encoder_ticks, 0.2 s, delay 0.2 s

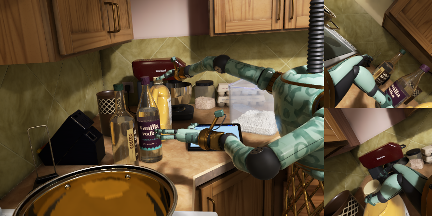R joints 117 34 -50 47 -19 5 130, 480 -658 1203, 90 -32 -31, -33 -94 0, 38, tips 13 4 105, 13 74 105, 5 36 62. L joints 69 17 85 104 -27 55 7, 455 -121 1121, 31 -95 0, -95 -31 0, 81, tips 13 31 89, 18 -110 90, 4 -110 91. Torso joints 785. Camera 514 840 1448, -2 -97 -26, -100 4 -7
3384,2436,1484,2578,1827,2108,3523,38,13,4,105,13,74,105,5,36,62,2831,2237,3011,3231,1739,2669,2131,81,13,31,89,18,-110,90,4,-110,91,785

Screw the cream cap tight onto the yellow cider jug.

3338,2570,1586,2489,1662,2319,3624,38,12,4,105,13,74,105,5,36,62,2830,2236,3011,3227,1737,2666,2133,81,13,32,89,18,-110,89,4,-111,92,786
